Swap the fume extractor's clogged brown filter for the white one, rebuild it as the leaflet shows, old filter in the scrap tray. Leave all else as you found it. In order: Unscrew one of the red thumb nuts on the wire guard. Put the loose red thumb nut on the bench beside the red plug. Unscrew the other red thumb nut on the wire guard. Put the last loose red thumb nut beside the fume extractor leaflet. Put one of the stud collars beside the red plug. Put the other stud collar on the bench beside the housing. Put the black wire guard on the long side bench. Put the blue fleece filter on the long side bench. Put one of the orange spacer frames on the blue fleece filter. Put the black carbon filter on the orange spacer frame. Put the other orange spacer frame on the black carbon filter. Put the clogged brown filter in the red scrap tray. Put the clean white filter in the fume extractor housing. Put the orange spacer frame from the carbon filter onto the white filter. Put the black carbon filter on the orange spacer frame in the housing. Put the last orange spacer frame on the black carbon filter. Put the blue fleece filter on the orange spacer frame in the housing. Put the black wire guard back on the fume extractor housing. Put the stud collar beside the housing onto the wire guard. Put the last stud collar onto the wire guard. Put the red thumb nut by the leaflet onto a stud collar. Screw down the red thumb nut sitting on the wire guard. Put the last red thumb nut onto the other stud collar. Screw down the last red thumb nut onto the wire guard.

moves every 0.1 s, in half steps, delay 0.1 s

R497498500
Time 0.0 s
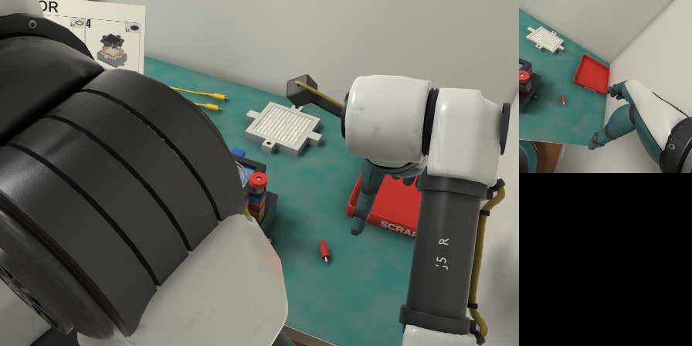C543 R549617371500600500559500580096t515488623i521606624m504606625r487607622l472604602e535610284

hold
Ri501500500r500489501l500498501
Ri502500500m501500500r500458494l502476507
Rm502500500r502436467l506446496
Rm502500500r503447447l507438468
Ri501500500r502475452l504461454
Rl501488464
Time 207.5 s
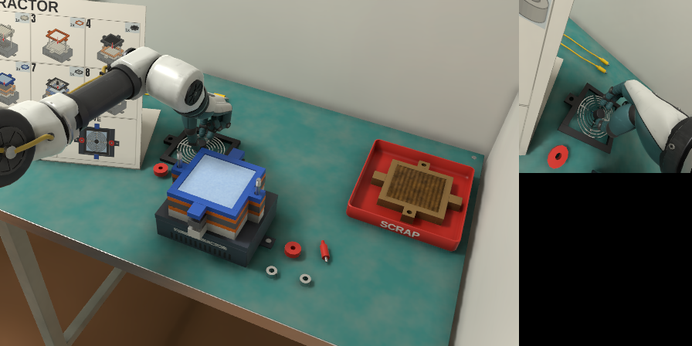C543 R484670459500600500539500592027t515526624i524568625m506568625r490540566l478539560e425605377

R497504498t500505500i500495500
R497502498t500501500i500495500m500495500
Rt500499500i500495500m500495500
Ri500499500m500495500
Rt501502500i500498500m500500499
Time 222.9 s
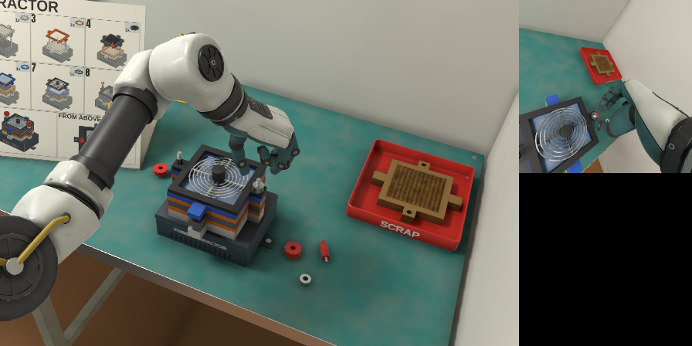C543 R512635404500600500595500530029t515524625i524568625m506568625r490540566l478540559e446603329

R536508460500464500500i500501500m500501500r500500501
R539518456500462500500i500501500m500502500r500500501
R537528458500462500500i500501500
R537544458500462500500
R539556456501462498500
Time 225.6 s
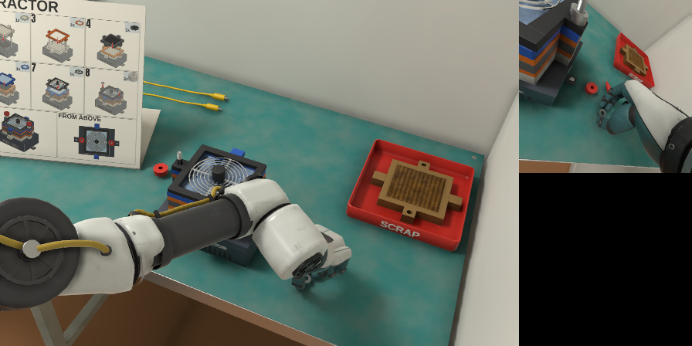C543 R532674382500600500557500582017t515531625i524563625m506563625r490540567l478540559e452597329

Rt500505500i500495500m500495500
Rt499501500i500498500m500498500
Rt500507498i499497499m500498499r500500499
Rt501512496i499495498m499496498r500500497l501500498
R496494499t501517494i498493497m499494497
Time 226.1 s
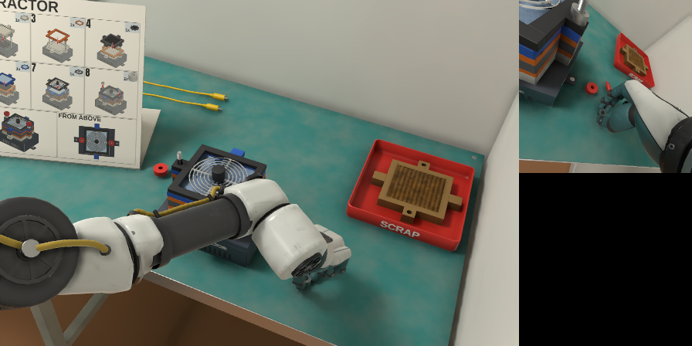C543 R532674382500600500557500582011t515533625i524559626m507559625r490540566l478540559e452597329

R496480499r500500497l501500497
R496458502i498492497m500493497r500500497
R490426510r500500497l500500498
R480404520i499491497r500500497l500500498
R465398539
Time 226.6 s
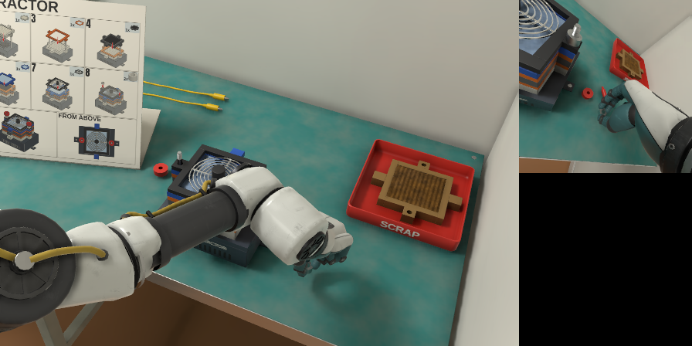C543 R532665383500600500557500582008t515536624i524559625m506559625r490540561l479540555e453594323

R453402552r500501497l500501498
R447406560
R449408562
R447408563t501513496r500501498l500501498
R444414561
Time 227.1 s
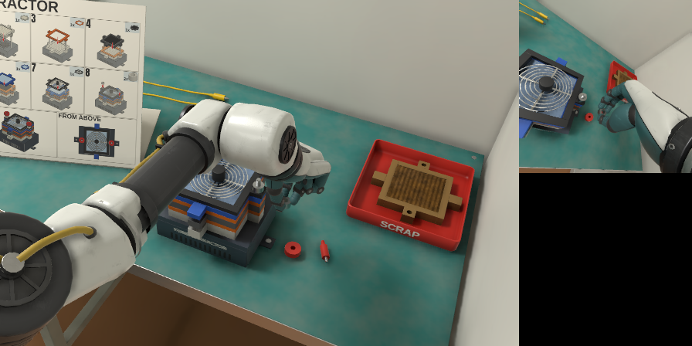C543 R520642397500600500557500582008t515536624i525559625m506559625r490541558l478541553e457586313

R433422560
R418440557r500501499
R401464552
R392484548
R388506540
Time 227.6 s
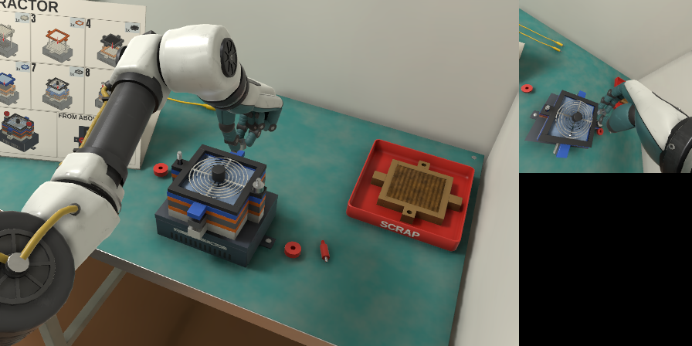C543 R501627411500600500557500582008t515535624i524559625m506558625r490542556l478541551e456590317

R392516534
R410524526
R434526519500498500500
R466532510
R487534505
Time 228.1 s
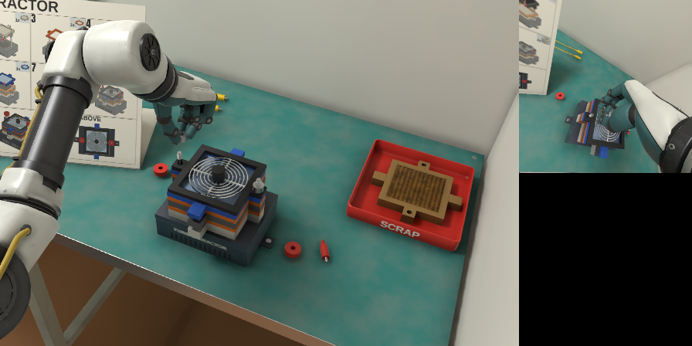C543 R479632418500600500556500583008t515535624i524559625m506558625r490542556l478541551e439609326

R497524500
R500510500
hold
hold
hold
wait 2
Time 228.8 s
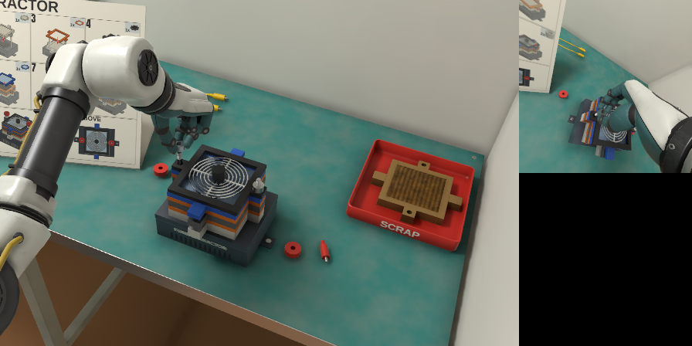C543 R479637418500600500556500583008t515535624i524559625m506558625r490542556l478541551e435611327

hold
R499498502
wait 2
Rt502514495i498491497r499501499
R496502502
R494506501
R497508500
R497508500
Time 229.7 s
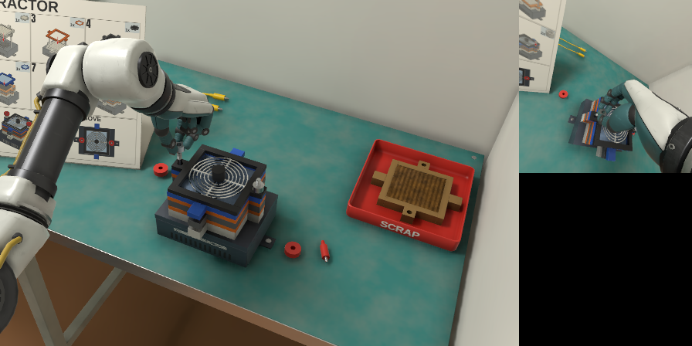C543 R479638418500600500556500583008t515535624i524558625m506558625r490543556l478542551e434612327

R497508500
R497506500
hold
hold
R497498500
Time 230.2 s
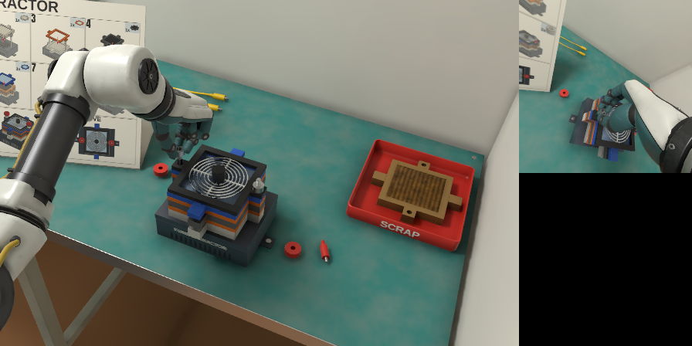C543 R479640418500600500556500583008t515535624i524558625m506558625r490543556l478542551e433613327

hold
hold
R499506502
R499514502
R497520500
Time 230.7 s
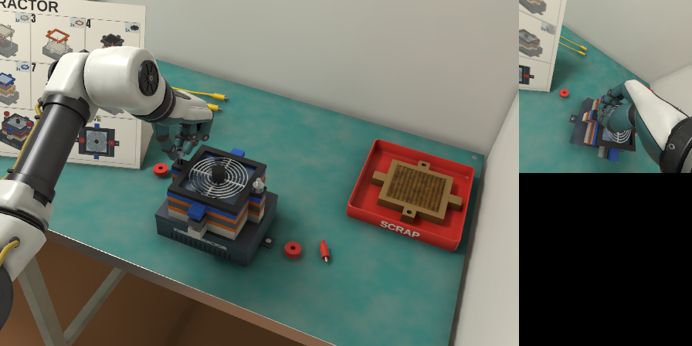C543 R479641418500600500556500583008t515535624i524558625m506558625r490543556l478542551e433613327

R497520500t502511497i498493498m500495498
R497516500t501504499i499498499m500498499
Rt500499500i500501500m500501500
Rt500497500i500503500m500503500
Rt500495500i500505500m500505500
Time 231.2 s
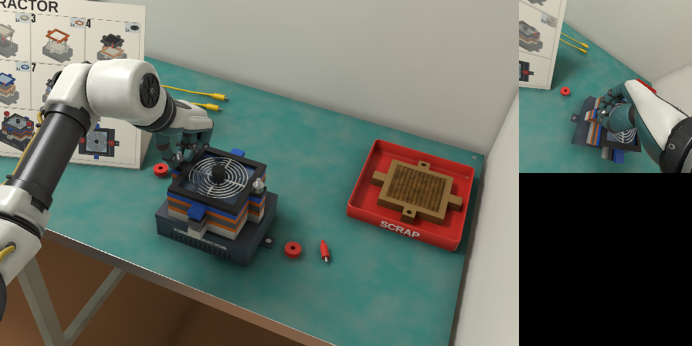C543 R479645418500600500556500583011t515534625i524559625m506559625r490543556l478542551e431614327

Rt500490500i500510500m500511500r500498504l500499502
Rt500492500r500499503l501498505
R500498500t500495500i500505500r500498507l500499504
Rt500499500
R500488500r500500504l501499503
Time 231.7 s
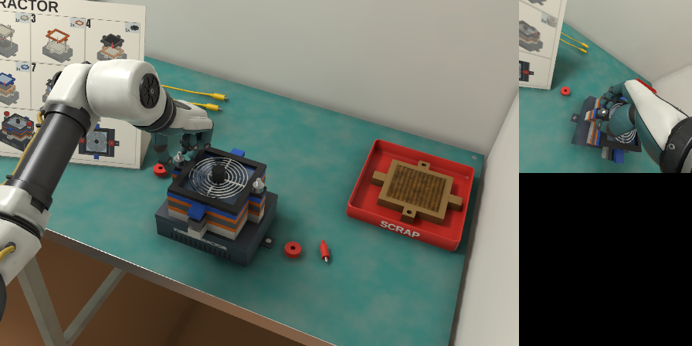C543 R479645418500600500556500583030t515524625i524569625m506570625r490541561l478540555e431614327

R497474500t500499500i499501500m500502501r500500502
R496454502t500497500i499503500m500503501r500500502l501499503
R495440504m500502500r500500502
R489448519r500500502
R478476541l500500501
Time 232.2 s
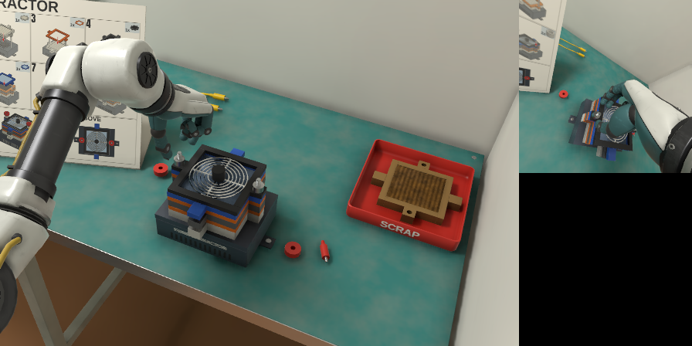C543 R479636418500600500556500583035t515522625i523572625m506573625r490541565l479539559e434612327

R465512563t500499500
R457538577
R456564575
R463582565
R471592551
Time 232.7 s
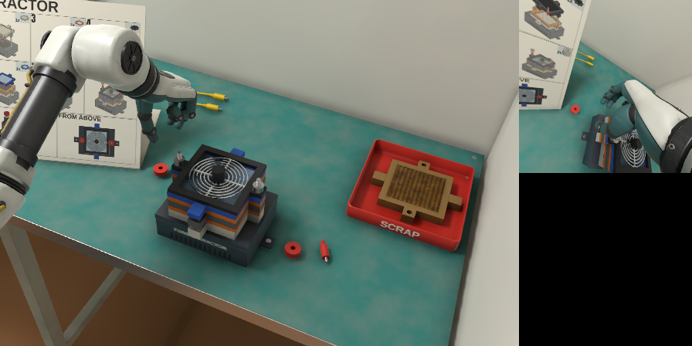C543 R470644434500600500556500583036t515521624i523572625m506573625r490541566l478539559e420619347

R474594543
R482578529
R490558515
R498534503
R498514499
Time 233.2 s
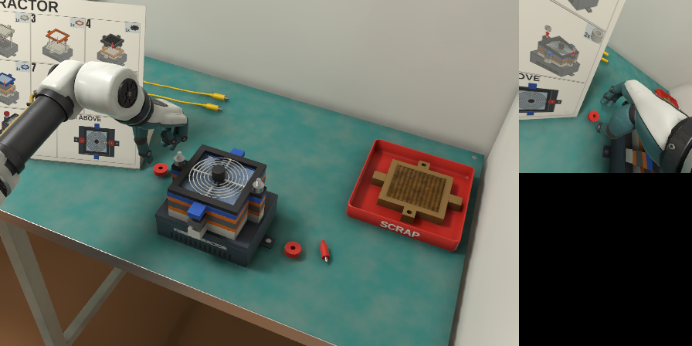C543 R466664442500600500556500583036t515521624i523572625m506573625r490541566l478539559e409620355

R498502496
hold
hold
hold
R498506499
R498514499
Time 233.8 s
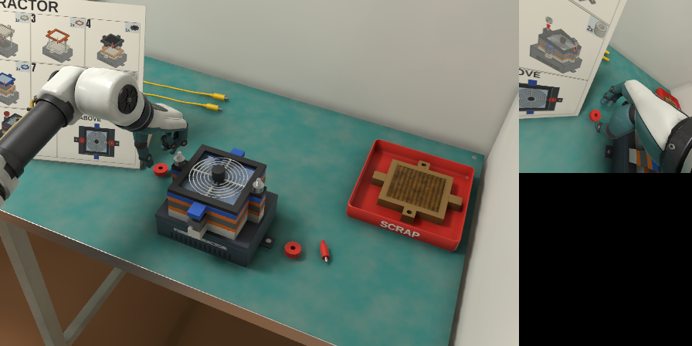C543 R466665442500600500556500583036t515521624i523572625m506573625r490541566l478539559e409621355

R498526499
R498532499
R498530499
R498520499t500506500i500495500m500495500
R497510500
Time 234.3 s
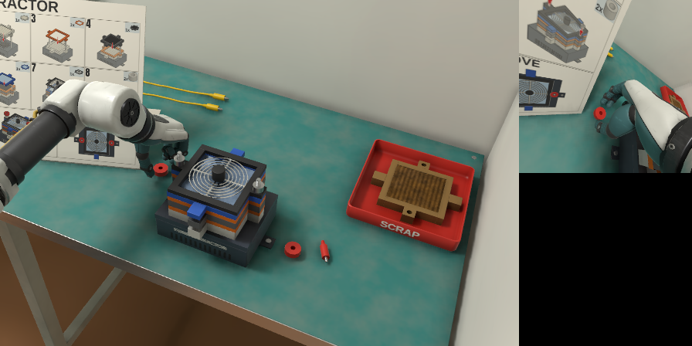C543 R466671442500600500556500583036t515521625i523572625m506573625r490541566l478539559e409621355

R497504500i500495500m500495500
R498502499t500505500i500495500m500495500
R498502499t500504500i500495500m500495500
Rt500505500i500495500m500495500
Rt500503499i500498499m500499499
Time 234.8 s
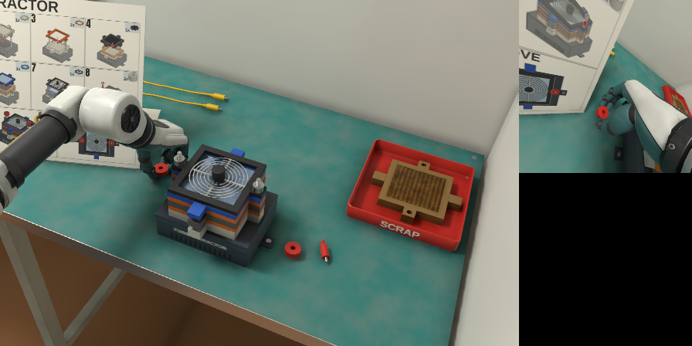C543 R466674442500600500556500583022t515528625i523565626m506566625r490541566l478539559e408621355

Rt501511497i499495498m500496498r500500498l501501498
Rt502519494i499492497m500493497r500500497
Rt502520493i499490497m500491496l501501497
Ri499490497r500500497
R500494500m499490496r500500497l501500498
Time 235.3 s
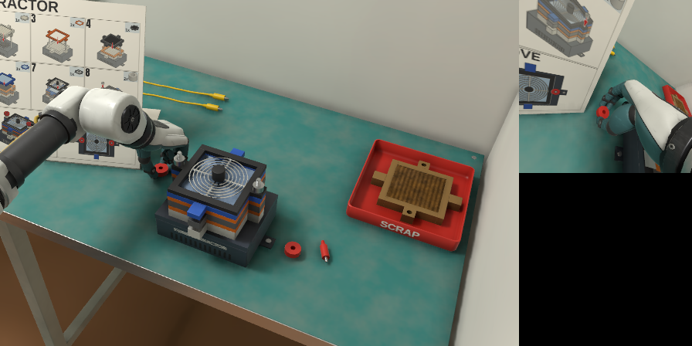C543 R466674442500600500556500583019t515530624i524564625m506565625r490541564l479540557e408621355

R500480500t501518494i498490497l500500498
R497464498r500500497l500500498
R487450491500494500500
R474442479500486500500r500501497l500501498
R456434461500476500500
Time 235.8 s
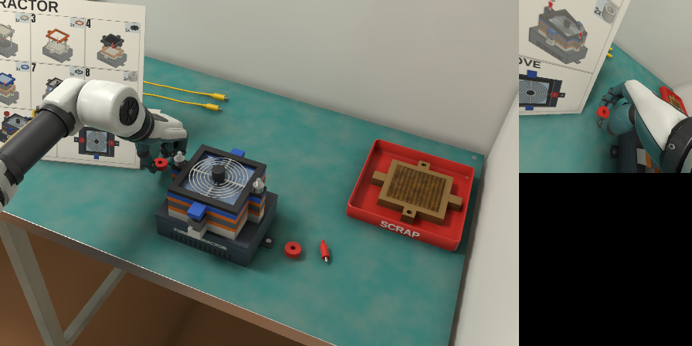C543 R466669441500600500555500583019t515530624i524564625m505565625r490541560l479540554e409621354

R442432446500466500500
R434430438500460500500r500501498l500501498
R432428434500458500500
R431428436499460502500
R432428437499460502500r500501499
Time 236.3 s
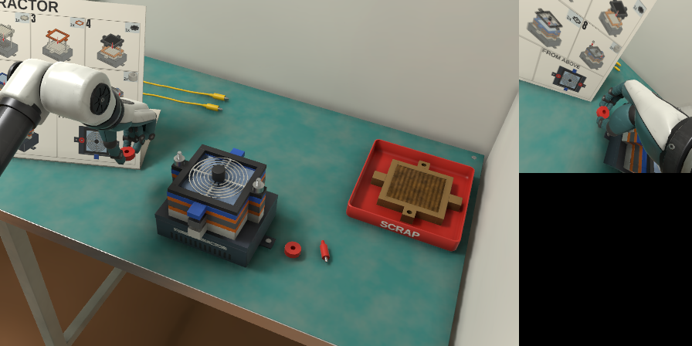C543 R453653428501600501531499595019t515530624i524564625m505565625r490542557l478542552e407623338

R439432441499458502500
R448436446499458502500
R462442453499458502500
R475450463499458502500
R493458473499458502500
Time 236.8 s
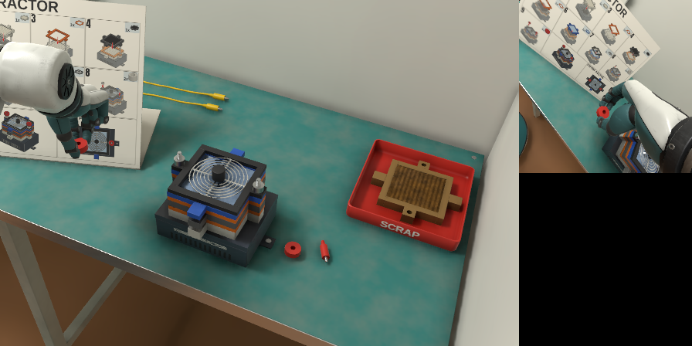C543 R439637414501600501497499600019t515530624i524564625m505565625r490543556l478542551e417620321

R506466482499460502500
R520474490499460502500
R532478496499460502500
R548484505499460502500
R561490511499460502500
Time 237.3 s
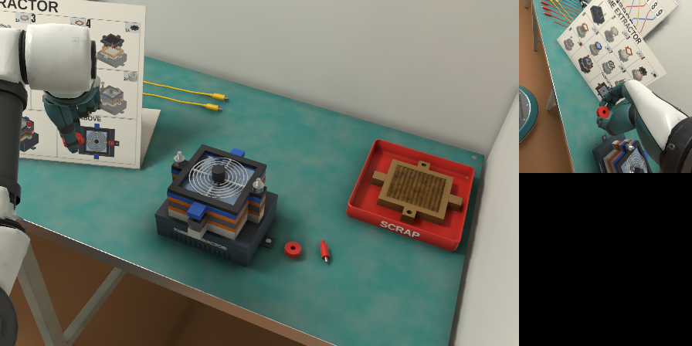C543 R442629409501600500462501592019t515530624i524564625m505565625r490543556l478542551e445599311

R575496519500460503500
R584500523502460501500
R587502526500460500500
R586504524500460500500
R583504525500462500500
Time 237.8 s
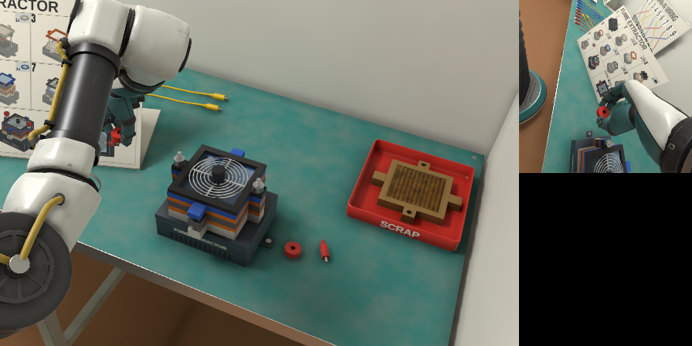C543 R461629413500600500433500574019t515530624i524564625m505565625r490543556l478542551e453594323

R580506523500464500500
R565508519500468497500
R545514513500476497500
R521526505
R506532499
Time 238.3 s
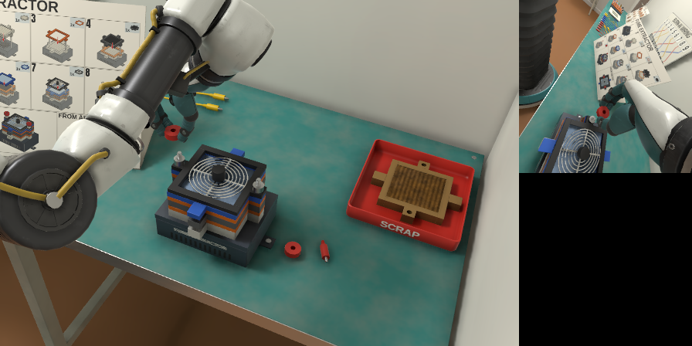C543 R479632418499600500415499552019t515530624i524564625m505565625r490543556l478542551e453596347

R497524498
R498508499
hold
hold
hold
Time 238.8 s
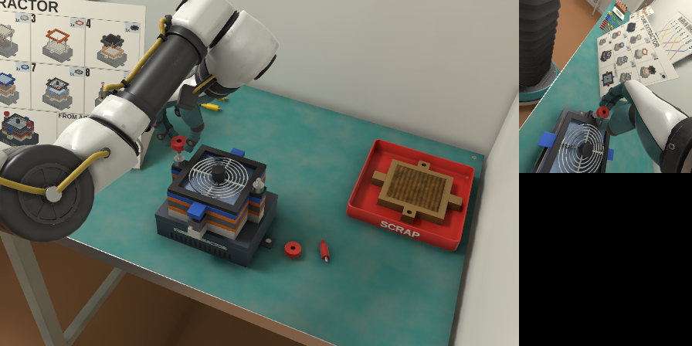C543 R480637418500600500414500551019t515530624i524564625m505565625r490543556l478542551e451597349

R497498498
hold
R497502498
R495504497
R495508497
R497506498
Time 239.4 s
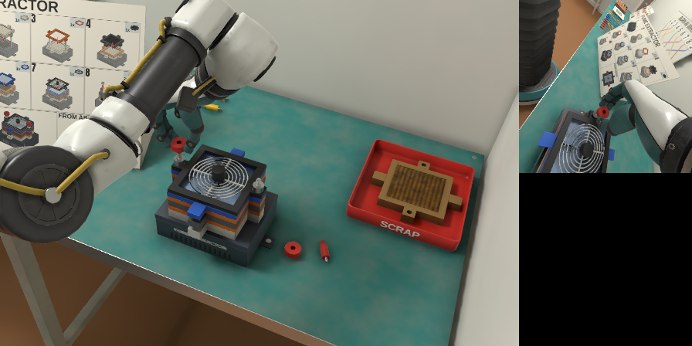C543 R480638418500600500414500551019t515530624i524564625m505565625r490543556l478542551e451597349

R498506499
R498504499
hold
hold
hold
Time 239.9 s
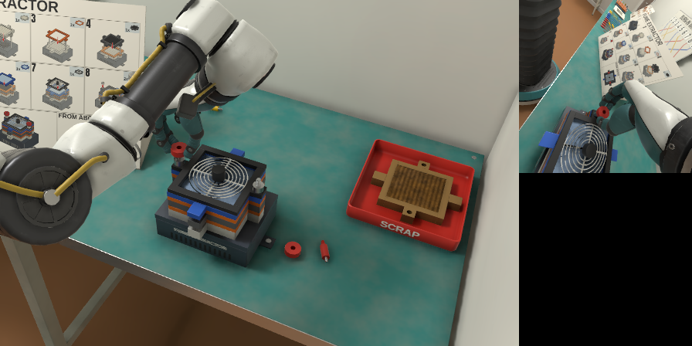C543 R480640418500600500414500551019t515530624i524564625m505565625r490543556l478542551e450598349

hold
hold
R497496498
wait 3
R496504499
R497508500500504500500
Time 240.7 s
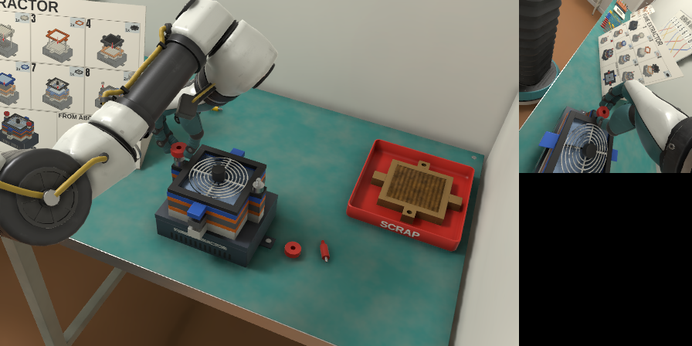C543 R479640418500600500414500551019t515530624i524564625m505565625r490543556l478542551e450598349

R497508500500526500500
R497500498500554500500
R497498498500580500500
R497500498500596500500
R497498498500604500500
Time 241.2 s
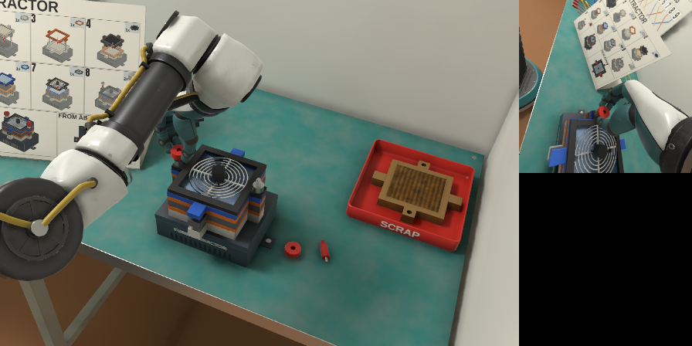C543 R479641418500600500440500580019t514530624i524563625m505565625r490543556l478542551e451599338

R496498499501602498500
R497500500501598498500
R497500500501600498500
R497498500500602500500
R497498500500606500500
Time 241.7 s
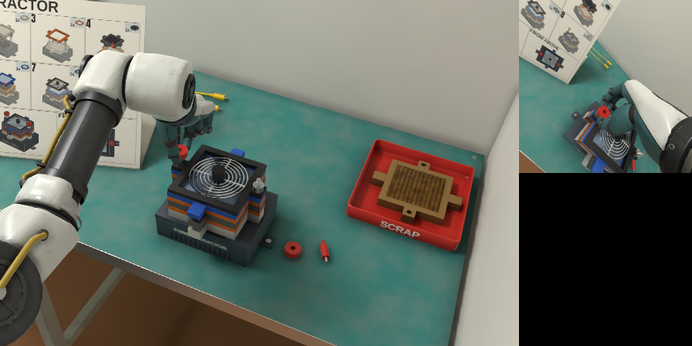C543 R479641418500600500522500598019t514530624i524564625m505565625r490543556l478542551e444604322

R499500502498610499500
R500500500498614499500
R500498500498618499500
R500500500498622499500
R498500499498624499500t501517495i498490497m500491497
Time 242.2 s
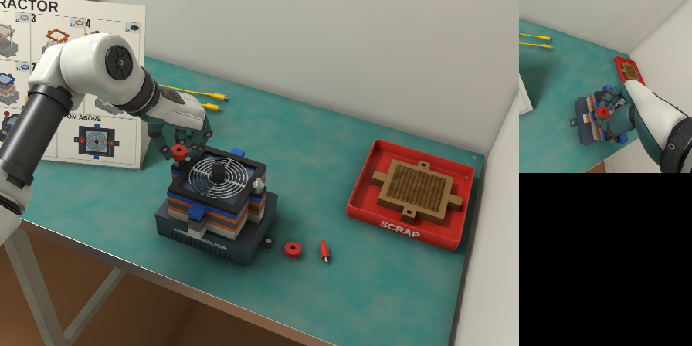C543 R479641418499600501592500539019t515530624i524563625m506564625r490543556l478542551e421619339

R498498499498588499500t500509498i499495499m500496499
R498498499497530498500t501500500i500501500m500501500
R500498497497466500500t501498500i500503500m500502500
R498500496499416502500t501497500i500505500m500505500
R498498496500386500500t500495500i500507500m500507500r500499502l500499502
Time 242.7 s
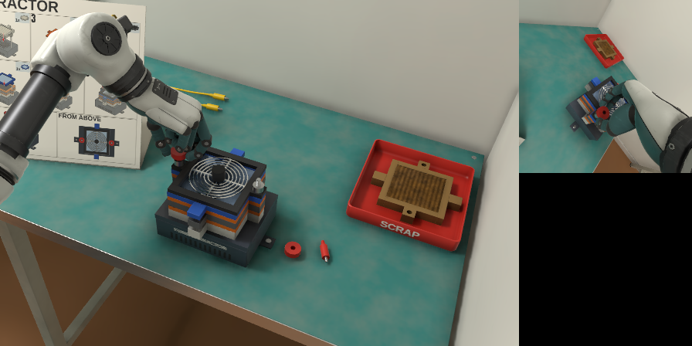C543 R479641418500600500600500507023t516527624i524565625m506566625r490543556l478542551e414620354

R498496499501376498500t499495499m500505500r500497504l501498503
R497494500501378498500t499496500r500498506l501498505
R496494502502382501500r500499503l500499503
R493494503502388501500m501500500r500500502l500500502
R495494504502392501500r500500502l500500502
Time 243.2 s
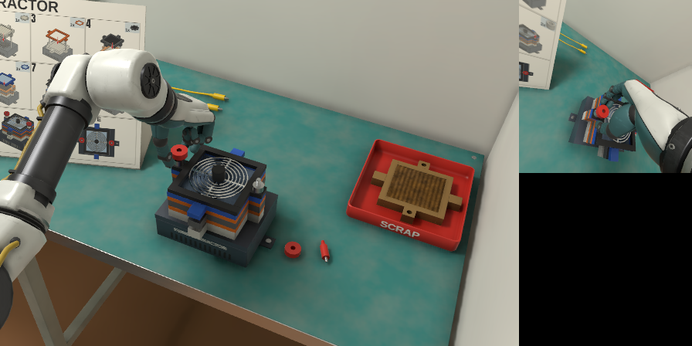C543 R479642417500600499547501588035t515522624i524571625m506571625r490540562l478540556e433613328

R496496502502396501500t500501500
R498494503503398502500r500500502
R496494502503400502500r500500502l500500502
R496492502503396502500t500505500i500496500m500496500r500500503l501500502
R497494500502392501500r500500502
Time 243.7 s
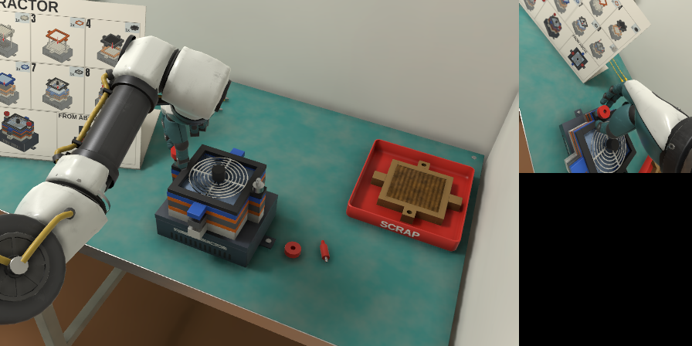C543 R479642418501600499464501593034t515522624i524571625m507571625r490540564l478539558e449600327

R498494503502398501500i500496500
R495494504502422501500t500504500i500496500m500496500
Rt500504500i500496500m500496500
R496494499500512500500t500499500i500496500m500496500
R497496498500554500500i500496500m500496500
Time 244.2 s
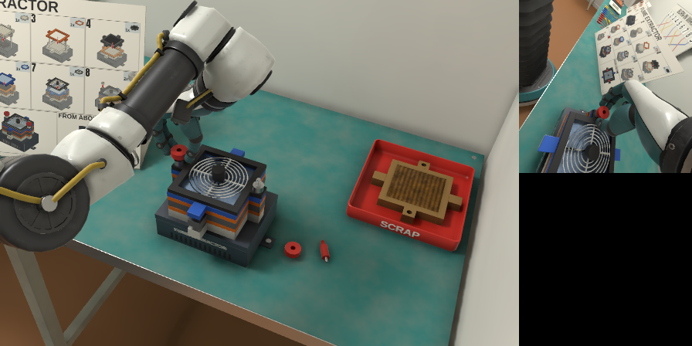C543 R479642418500600500417500556023t515527625i524565625m507565625r490540566l479539559e450599347

R498496496500584500500i500501500m500496500
R497496498500598500500t501507498i499498499m500498499
R498496499500602500500t501515496i499495498m499494497r500500497l500500498
R497498500500600500500t502521494i499491497m499490495
R499496502501600498500i499491498l500500497
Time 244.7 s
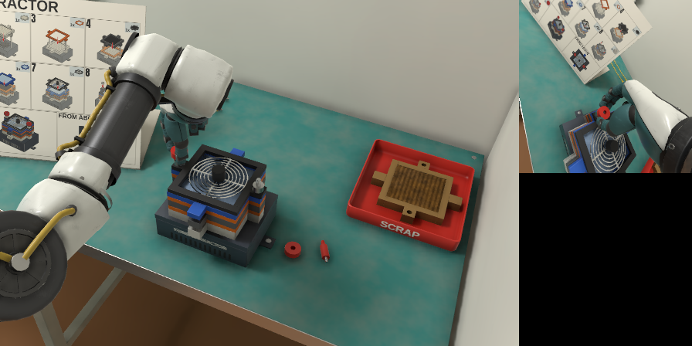C543 R479642418500600499477501597020t515530623i524564625m506566625r490540565l479539558e449600328

R499496502501600498500t501517495m499489496r500500497
R499496502501602498500l501501498
R500498500501606498500i498491497r500500497l501501498
R500498500500610497500t500513497i499493498m500491497r500500497l500501498
R500496500498616499500t500511497i499494498m500493497l500500498
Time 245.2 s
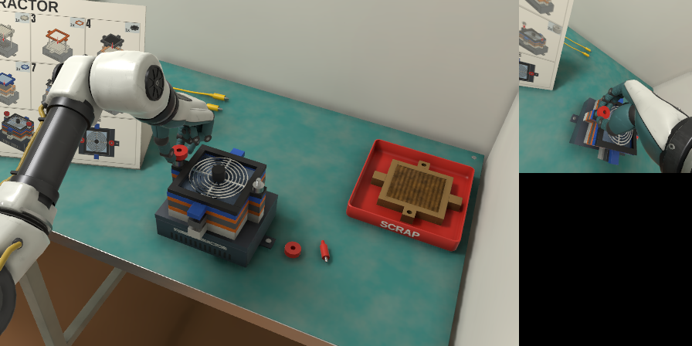C543 R479642418499600501559500580018t516531624i524563625m506565625r490540561l479540555e434612326

R501496498498620499500t500513496i499493498m500492497r500501497l500500498
R501498498498622499500t500515495i498492497m500491496l500501498
R500498497497616498500t500518494i498491497m500490496
R498496496497580498500t499512496i499494498m500493497r499501498l500501498
R498496496497536498500t499513496
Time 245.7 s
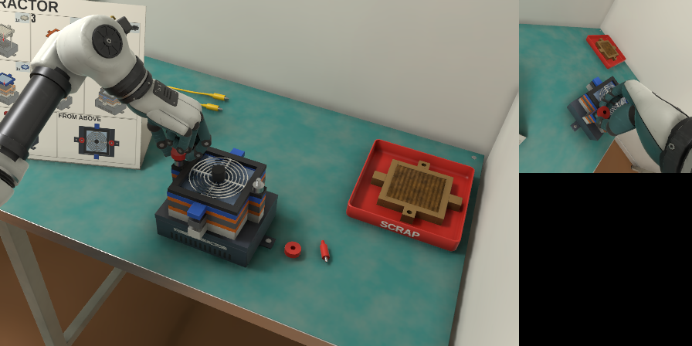C543 R479642418499600501600501494018t516530624i523563625m507565625r490541557l479541552e414620353

Rt500514496i499493498m499491497r499501499
Rt500517495i499492498r500502499
Rt500518494m499490496
R497496498500500500500
hold
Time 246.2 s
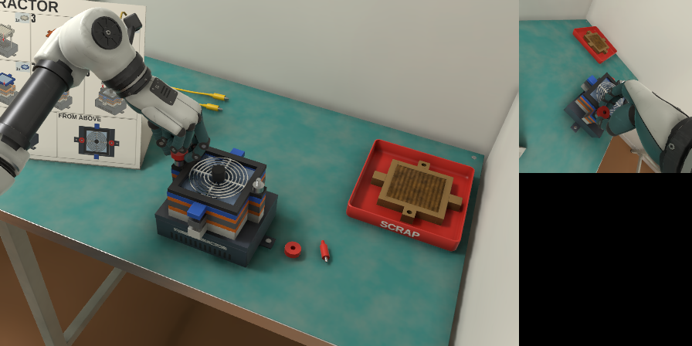C543 R479642418500600500599500486018t516530624i524563625m506565625r490543555l478542551e413619358

hold
hold
R498496496500486500500t500511497i499494498m500493498
R498496496500468500500t500503500i500499500m500498500
R499496494500432500500t500498500i500502500m500502500
R500498497500400500500t499497500i500504500m500504500
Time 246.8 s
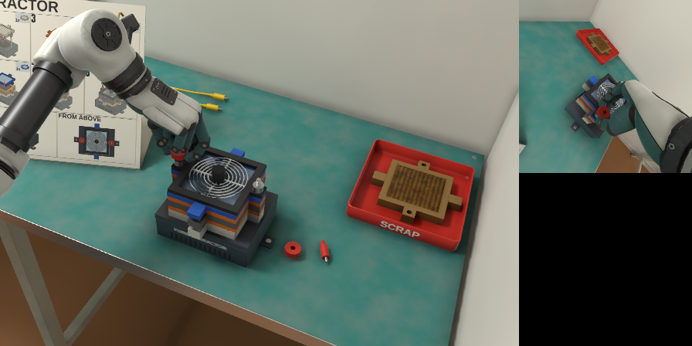C543 R479642418500600500600500494019t517530624i524563625m507565626r490543555l478542551e413619355

R500498497501380498500t499494500i500507500m500506500r500499501l500500501
R498496499503376500500t498494500i499507500m500505500r500498504l500499504
R497494500503380500500i499505500l501497504
R496492502502382501500t499498500i499501500r500498506l500499504
R495492504502388501500r500500504
